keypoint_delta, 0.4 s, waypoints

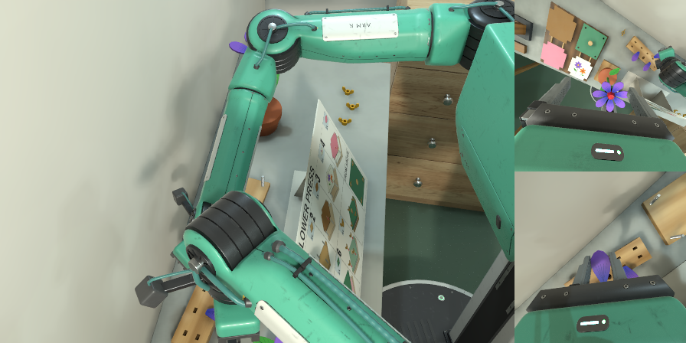R -135 1018 618, -29 92 26, 67 0 74, 34. L -25 680 309, 0 100 0, -13 0 99, 110. Base. Camera 1143, 0 77 64, 100 0 0

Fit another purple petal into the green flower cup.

R531452592554500567570500496 L500500501500499499500499499 B500500500
